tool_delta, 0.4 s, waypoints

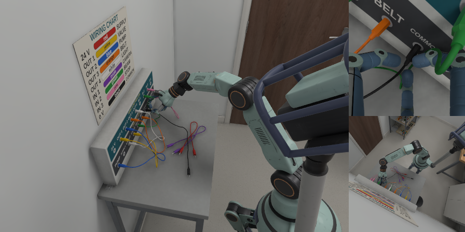R -134 754 948, -74 67 -7, -3 7 100, 19, tips 0 -18 132, 15 9 132, -14 9 132. Base. Camera 829, -1 64 77, 100 2 0

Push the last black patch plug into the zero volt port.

R498499497500500500503t500500500i501501500m497500501 B500500500
